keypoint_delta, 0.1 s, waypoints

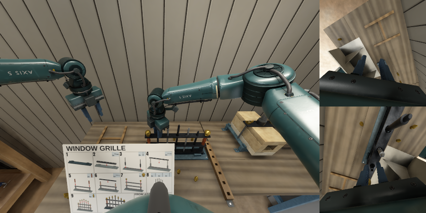R -10 425 342, 0 100 0, 57 0 -82, 22. L -288 319 353, 0 100 0, 62 0 78, 38. Base. Camera 619, 0 60 80, 100 0 0

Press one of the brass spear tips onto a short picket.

R500473499500500502500500502 L500500499500500501500500501 B500500500
